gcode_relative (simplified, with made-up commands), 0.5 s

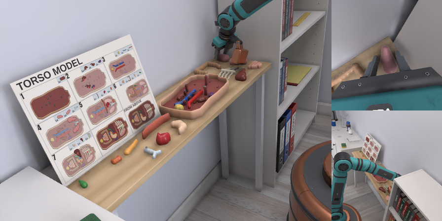R 609 -444 775, 26 -39 -88, -68 -72 12, 47. Camera 411 1032 1292, 29 -83 -47, -96 -26 -13

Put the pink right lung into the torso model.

G91 G1 X-0.1 Y-0.1 Z-1.6 A0.0 B0.0 C0.0 S43.8
